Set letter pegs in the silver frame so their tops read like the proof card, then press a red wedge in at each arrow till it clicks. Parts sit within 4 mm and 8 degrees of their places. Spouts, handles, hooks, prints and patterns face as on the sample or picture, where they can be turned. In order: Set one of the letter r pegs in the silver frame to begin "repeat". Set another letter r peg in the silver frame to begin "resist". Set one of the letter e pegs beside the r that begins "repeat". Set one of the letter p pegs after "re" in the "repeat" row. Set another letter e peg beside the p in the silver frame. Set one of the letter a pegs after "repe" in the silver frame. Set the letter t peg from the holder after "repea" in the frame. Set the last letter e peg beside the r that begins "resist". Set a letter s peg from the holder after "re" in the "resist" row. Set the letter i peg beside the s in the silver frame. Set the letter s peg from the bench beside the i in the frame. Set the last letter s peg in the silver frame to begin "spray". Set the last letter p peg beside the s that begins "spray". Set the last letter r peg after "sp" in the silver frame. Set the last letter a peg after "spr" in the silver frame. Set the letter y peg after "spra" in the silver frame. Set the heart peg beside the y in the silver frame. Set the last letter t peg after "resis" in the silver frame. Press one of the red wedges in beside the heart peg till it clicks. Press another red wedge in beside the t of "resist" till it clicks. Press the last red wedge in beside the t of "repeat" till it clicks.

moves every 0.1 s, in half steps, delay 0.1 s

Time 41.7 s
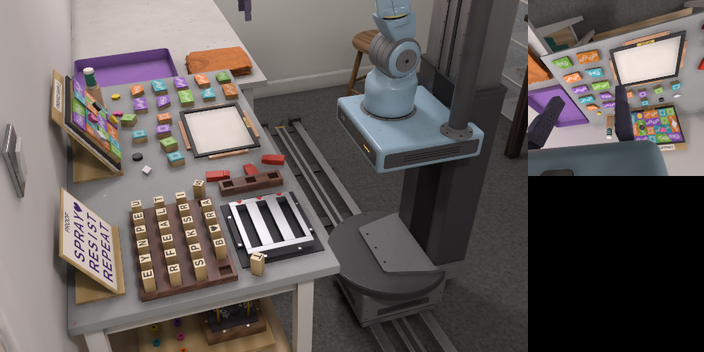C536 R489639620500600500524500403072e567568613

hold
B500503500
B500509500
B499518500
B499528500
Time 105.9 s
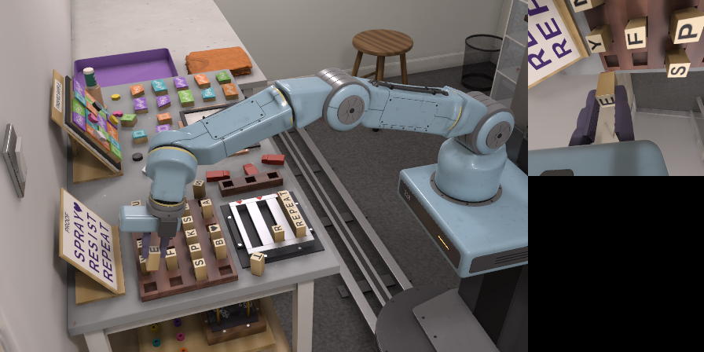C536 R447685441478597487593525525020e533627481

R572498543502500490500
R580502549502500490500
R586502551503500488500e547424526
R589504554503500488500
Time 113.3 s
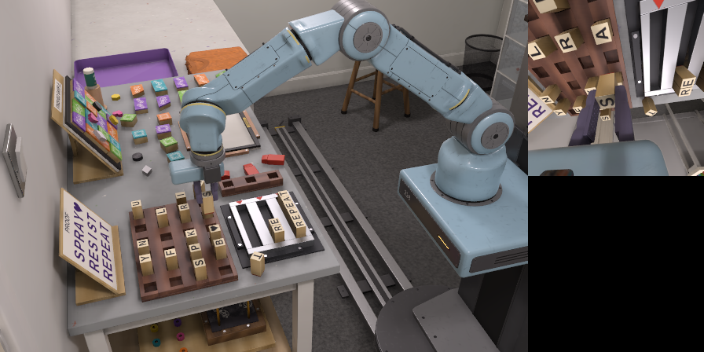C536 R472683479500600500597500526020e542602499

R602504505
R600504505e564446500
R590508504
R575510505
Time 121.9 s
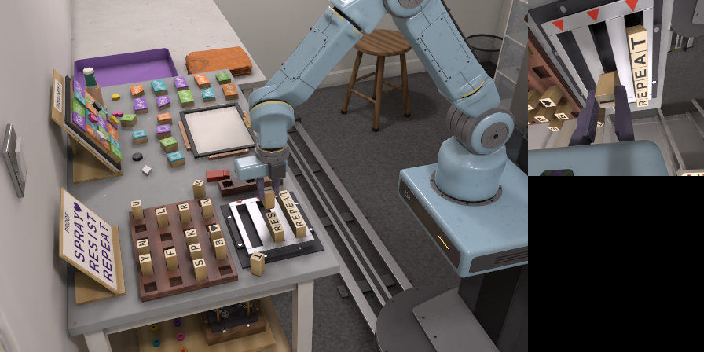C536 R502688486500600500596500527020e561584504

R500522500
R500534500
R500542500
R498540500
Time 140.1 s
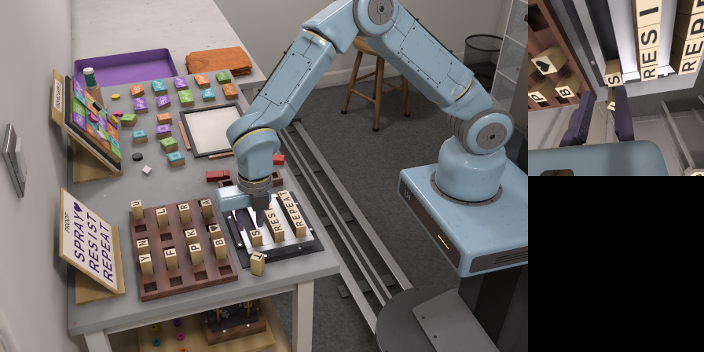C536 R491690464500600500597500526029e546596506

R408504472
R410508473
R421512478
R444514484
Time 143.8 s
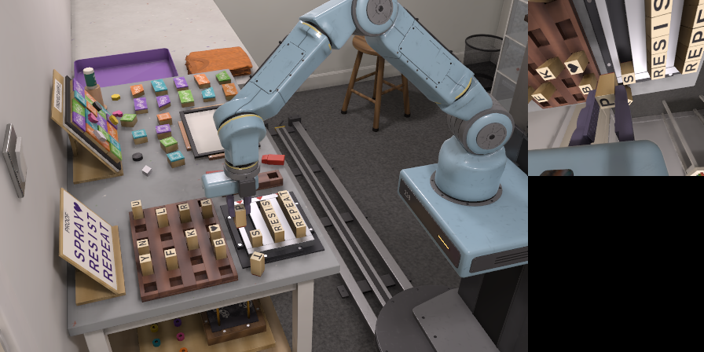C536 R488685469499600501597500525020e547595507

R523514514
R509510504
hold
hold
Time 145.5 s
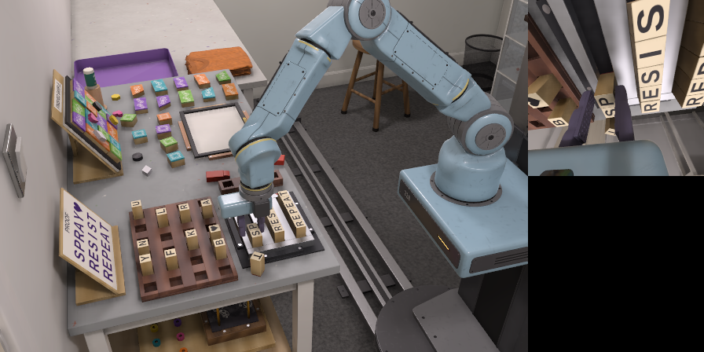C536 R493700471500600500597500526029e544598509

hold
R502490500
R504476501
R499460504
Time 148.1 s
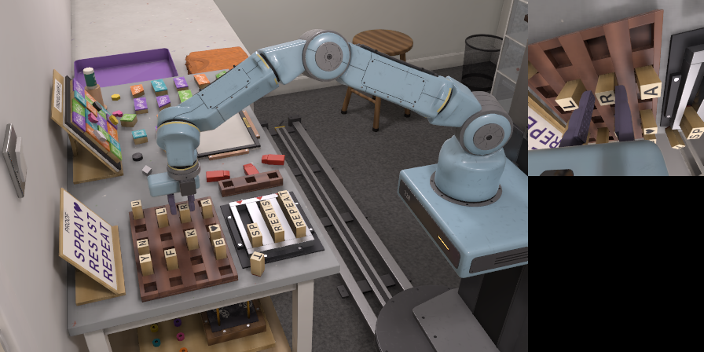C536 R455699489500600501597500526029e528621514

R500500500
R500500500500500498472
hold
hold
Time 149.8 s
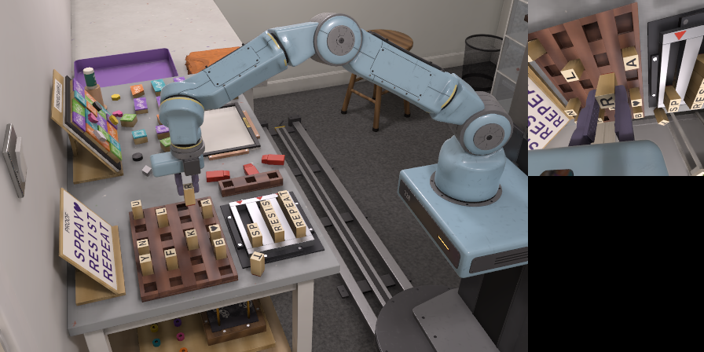C536 R460684487500600501597499526020e533612513

R596502471
R597506469
R590508471
R579510475
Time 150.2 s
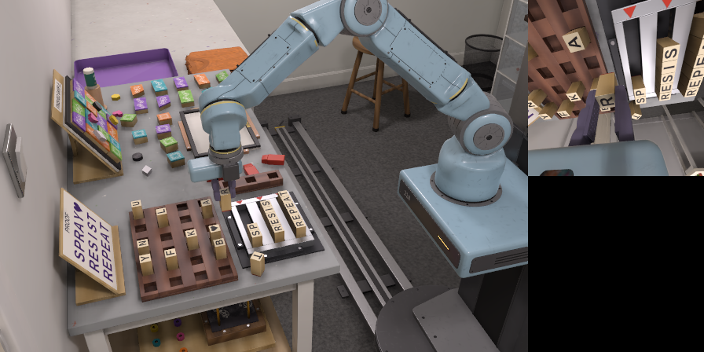C536 R481684481500600501597500526020e544598514

R554512483
R529514491
R511510497
hold
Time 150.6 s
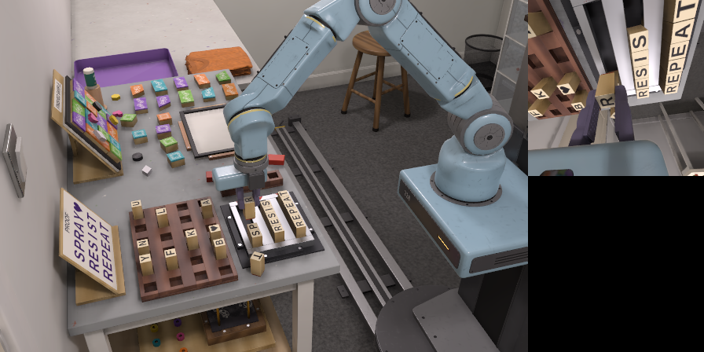C536 R491687477501600501597499526020e550592513

hold
hold
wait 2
R500510500500500502500
R500522500
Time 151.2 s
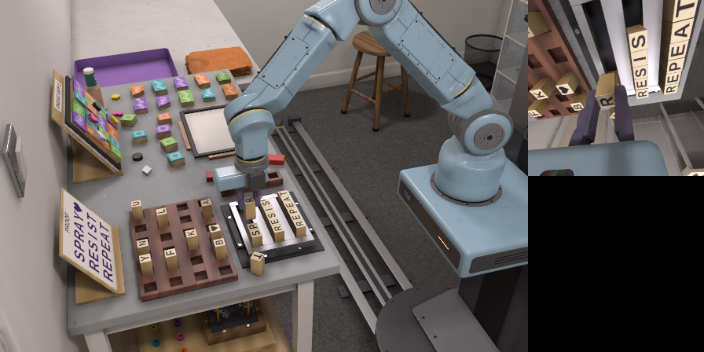C536 R491687477500600501597500526020e550592513

R500536498
R500544498498500500500
R500542500
R500534500
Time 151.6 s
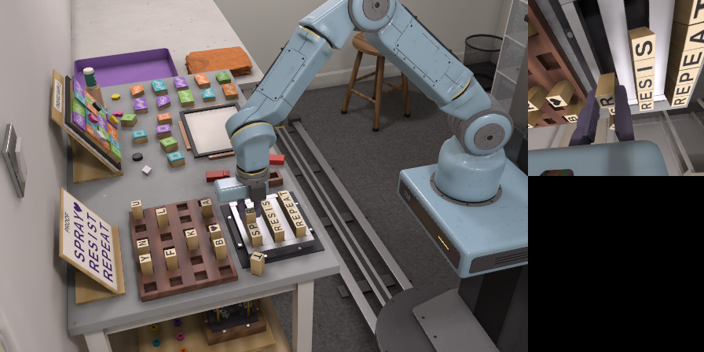C536 R491695477500600500597500526020e547595512

R501524494
R502514492500500500510
R503506495500500500508
hold
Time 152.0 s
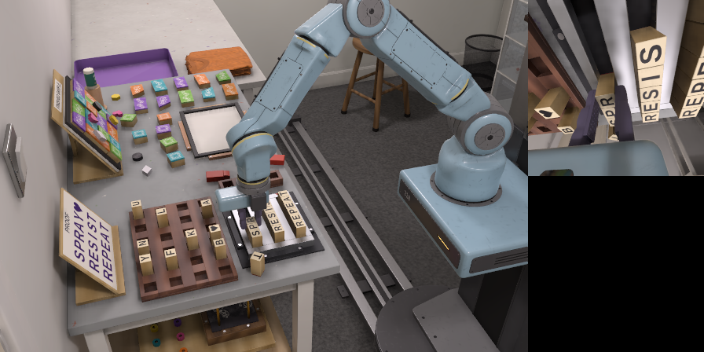C536 R492700476500600500597500526023e544598511

R500500500
hold
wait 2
R502490500
R504476501
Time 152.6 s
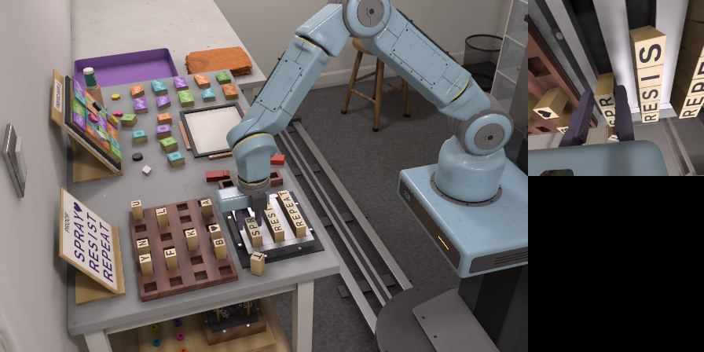C536 R492700476500600500597500526029e544598511

R499460504
R490452508
R473462518
R453480529
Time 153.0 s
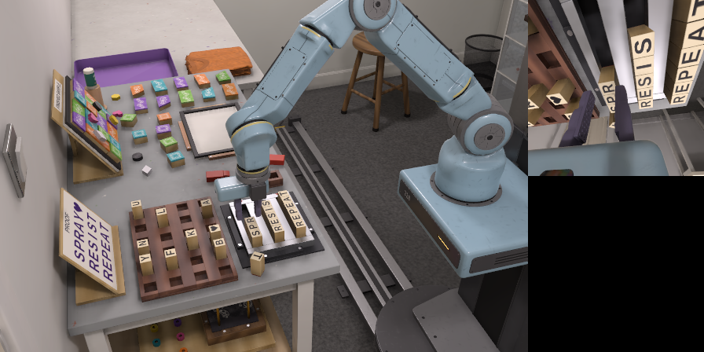C536 R491692477500600500597500526029e548594512

R433496543502500500500
R424504549
R426508547
R435510545
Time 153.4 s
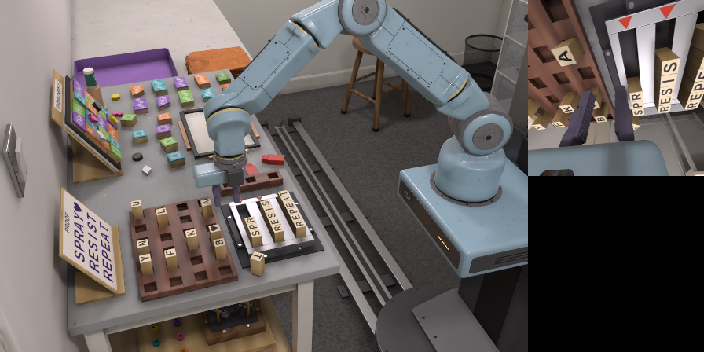C536 R478690485500600501597500526029e542599516

R458512528
R475514516
R490510506
hold
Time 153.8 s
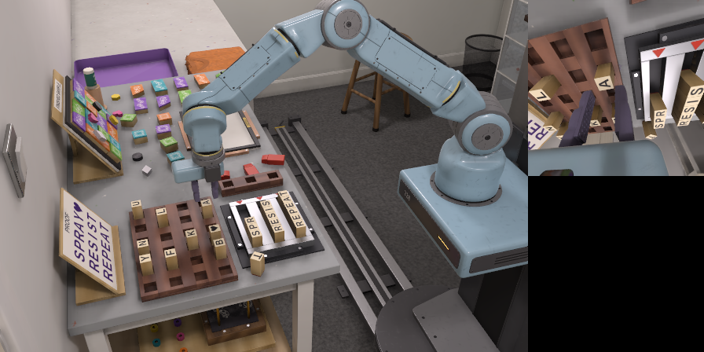C536 R468692492500600501597500526029e537607518

hold
R500506500
R500514500
R500522500
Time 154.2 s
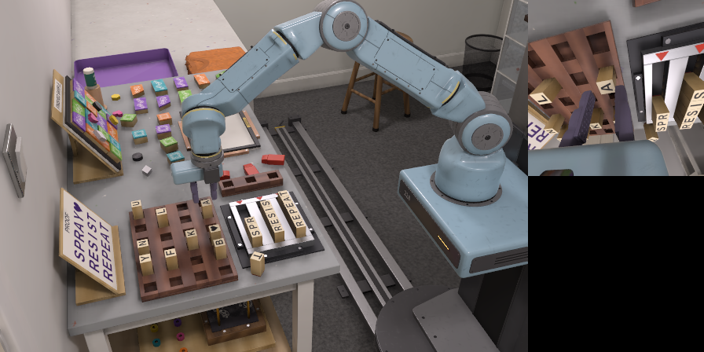C536 R468694492500600501597500526029e536607518

R498528500
R498524500
R496516499
R498508500
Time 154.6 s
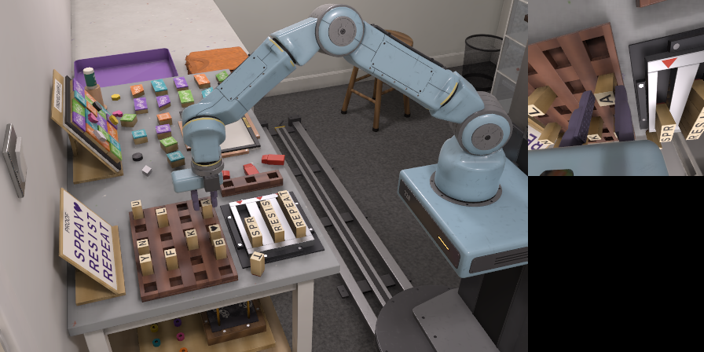C536 R467699492500600501597500526029e535610518

hold
R500500500
R500498500500498500472
hold
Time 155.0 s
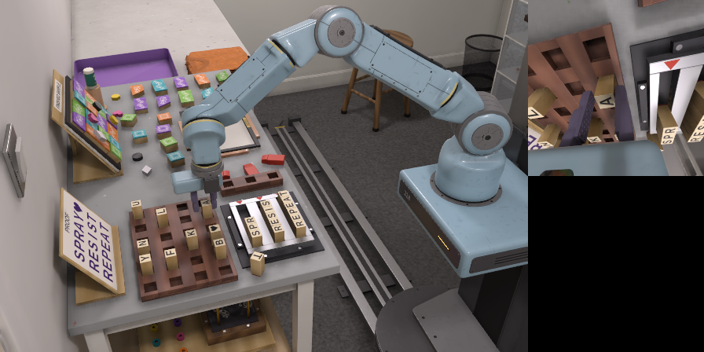C536 R467699492500600501597500526029e534610518

R500500500500500500500
hold
hold
hold
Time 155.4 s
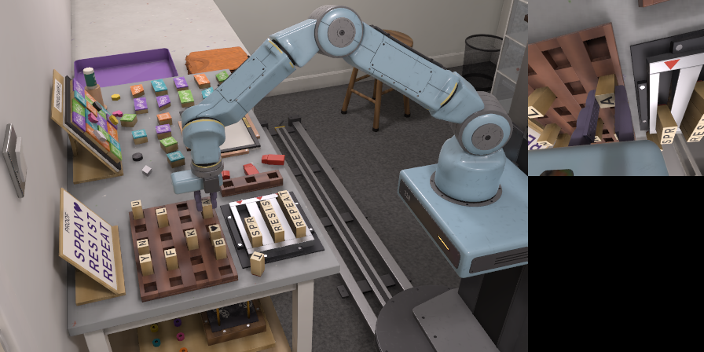C536 R467699492500600501596500527020e534610518

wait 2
R500490500
R500474500
R500450500
R504436499e519472507
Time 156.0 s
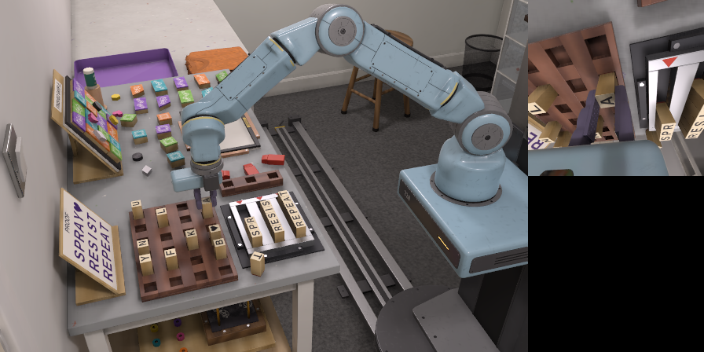C536 R467697492500600501596500527020e535609518

R516440494
R532454488
R556478475
R574494467
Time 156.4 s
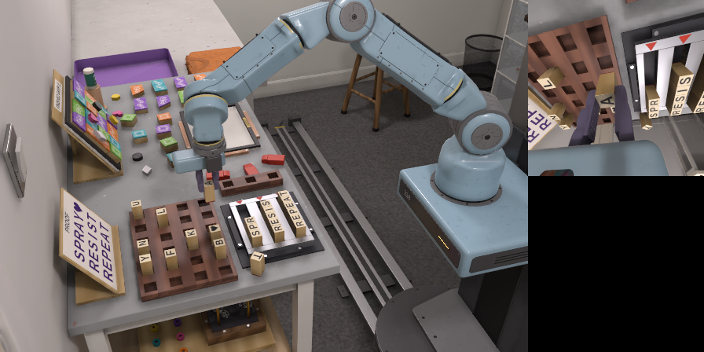C536 R470685491500600501596500526020e540602519

R579506466
R571512471
R551516480
R526516488
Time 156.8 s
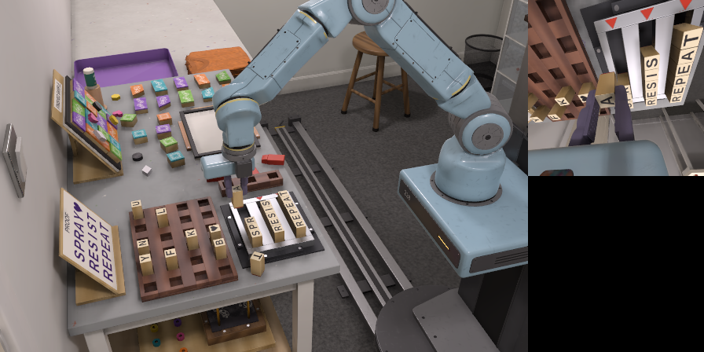C536 R486685484499600501596500527020e549593517

R509510496
hold
hold
hold
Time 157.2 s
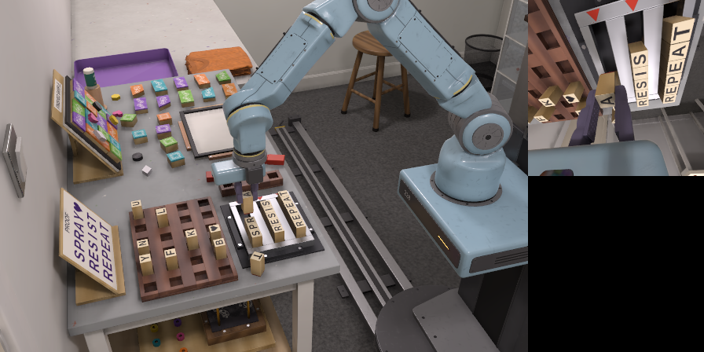C536 R490687483500600501596500527020e549592516

R500510498
R501520496
R500534498498500500500
R500540498
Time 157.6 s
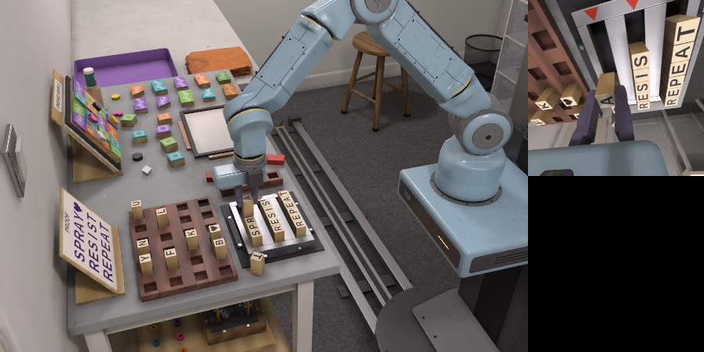C536 R490690482500600501596500527020e549593516

R500542500
R500534498
R501524496
R501514494500502500510
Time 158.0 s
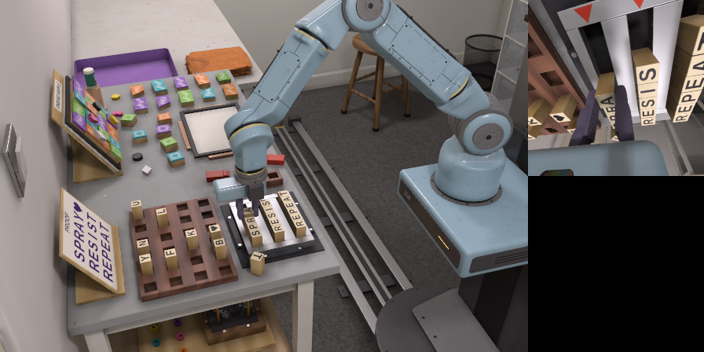C536 R490699482500600500596500527020e545596515

R501506496500500500508
hold
hold
hold
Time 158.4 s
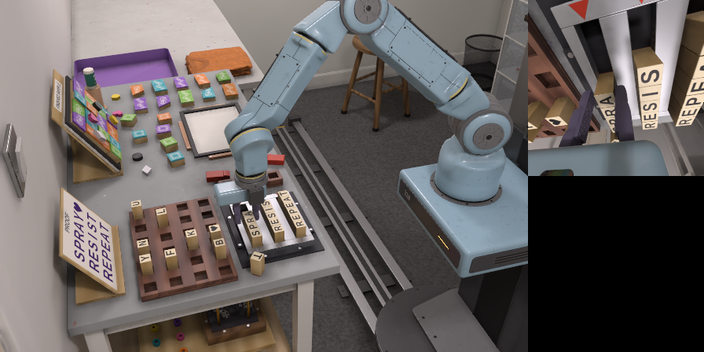C536 R490700481500600500596500527029e544597515

hold
R502488500
R502472500
R497456497
R486452490500500502504
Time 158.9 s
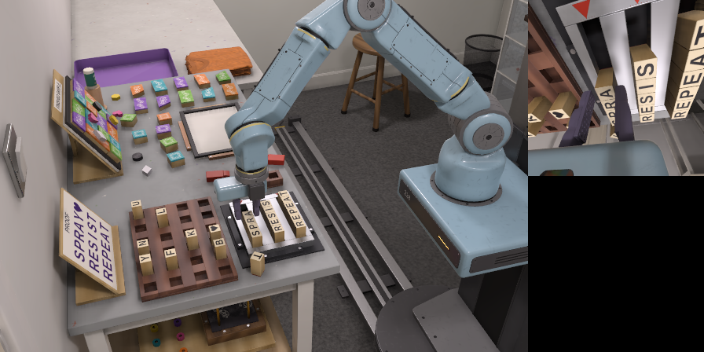C536 R491696481500600500596500527029e545596515

R463464476499500506500
R441482462498500508500
R424498452498500510500
R411502444498500514500
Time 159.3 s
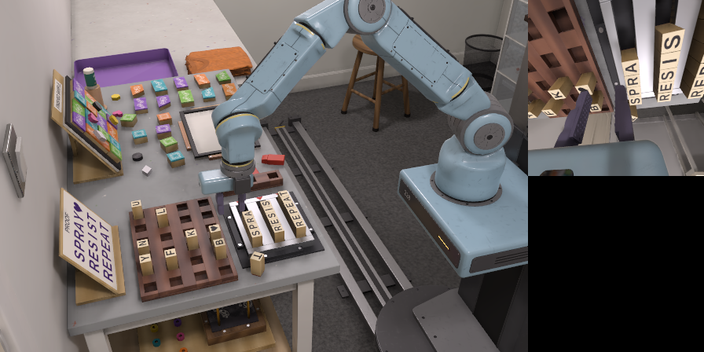C536 R481689475495600499596505526033e545597513

R408504441498502514500
R406504441497500514500
R406504441496500516500
R407504443496500516500
